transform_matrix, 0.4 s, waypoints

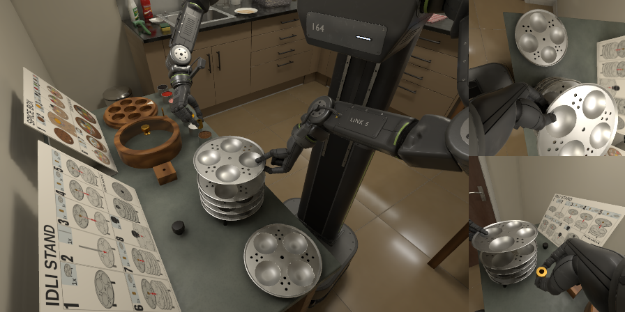R 383 -263 184, -19 54 -82, 94 34 0, 8, tips 14 22 104, 15 47 106, 5 38 53, -8 36 47, -18 35 43. L 362 -26 164, 50 -81 -30, -9 -40 91, 0, tips 15 -35 104, 17 -47 103, 6 -44 103, -9 -32 49, -18 -35 43. Base. Camera 746 297 632, -50 -55 -67, -72 69 -2
right matrix: -0.282 0.940 -0.193 0.383 0.768 0.342 0.542 -0.263 0.575 0.005 -0.818 0.184; gripper: 0.008; thumb: 0.014 0.022 0.104; index: 0.015 0.047 0.106; middle: 0.005 0.038 0.053; ring: -0.008 0.036 0.047; little: -0.018 0.035 0.043
left matrix: 0.860 -0.095 0.501 0.362 0.429 -0.398 -0.811 -0.026 0.276 0.913 -0.301 0.164; gripper: 0.000; thumb: 0.015 -0.035 0.104; index: 0.017 -0.047 0.103; middle: 0.006 -0.044 0.103; ring: -0.009 -0.032 0.049; little: -0.018 -0.035 0.043
base: 0.000 0.000 0.000

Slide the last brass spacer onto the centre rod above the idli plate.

right matrix: -0.282 0.940 -0.193 0.383 0.768 0.342 0.542 -0.262 0.575 0.005 -0.818 0.184; gripper: 0.000; thumb: 0.014 0.035 0.101; index: 0.015 0.035 0.102; ring: -0.008 0.035 0.048
left matrix: 0.860 -0.097 0.502 0.362 0.430 -0.396 -0.812 -0.025 0.277 0.913 -0.299 0.156; thumb: 0.014 -0.060 0.091; index: 0.018 -0.038 0.100; middle: 0.003 -0.031 0.095; ring: -0.009 -0.033 0.049
